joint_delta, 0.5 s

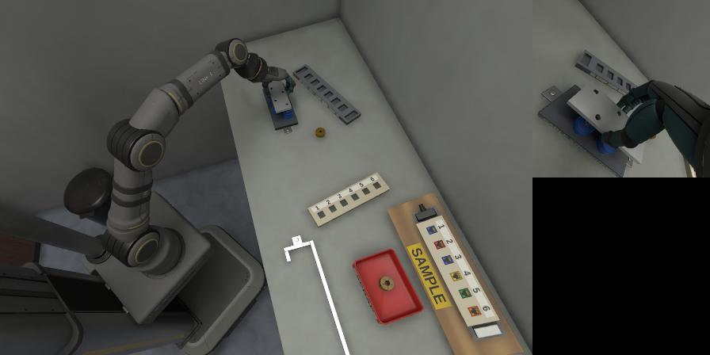R joints -9 34 -3 66 -27 54 54, 638 16 871, 1 1 -100, 82 -57 0, 42, tips 13 11 105, 17 65 105, 3 66 105. Torso joints 359. Base. Camera 211 -415 1536, 25 36 -90, 66 -75 -12

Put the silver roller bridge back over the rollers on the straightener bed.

R498500496523496475513485t502528493i500481496m500489497 B500500500
